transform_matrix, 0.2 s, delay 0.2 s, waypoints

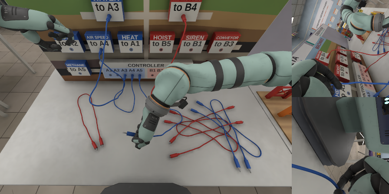R 316 30 128, 12 49 -87, -97 23 -1, 0, tips 14 32 90, 16 45 92, 6 36 54. L 480 205 324, 35 -23 -91, -18 94 -30, 7, tips 14 -25 90, 15 -53 92, 5 -36 62. Base. Head 0 41. Camera 184 1 506, 60 0 -80, 0 -100 0
right matrix: -0.194 -0.974 0.120 0.316 -0.844 0.228 0.486 0.030 -0.501 -0.007 -0.866 0.128; gripper: 0.000; thumb: 0.014 0.032 0.090; index: 0.016 0.045 0.092; middle: 0.006 0.036 0.054
left matrix: -0.920 -0.177 0.350 0.480 -0.266 0.937 -0.227 0.205 -0.287 -0.302 -0.909 0.324; gripper: 0.007; thumb: 0.014 -0.025 0.090; index: 0.015 -0.053 0.092; middle: 0.005 -0.036 0.062
base: 0.000 0.000 0.000
head: -0.001 0.721

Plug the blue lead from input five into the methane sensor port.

right matrix: -0.206 -0.972 0.115 0.316 -0.840 0.236 0.488 0.031 -0.501 0.004 -0.865 0.188; thumb: 0.016 0.043 0.084; index: 0.018 0.034 0.085; middle: 0.006 0.037 0.053
left matrix: -0.920 -0.175 0.350 0.480 -0.265 0.937 -0.228 0.205 -0.288 -0.303 -0.909 0.324; middle: 0.005 -0.037 0.062
head: 0.002 0.721
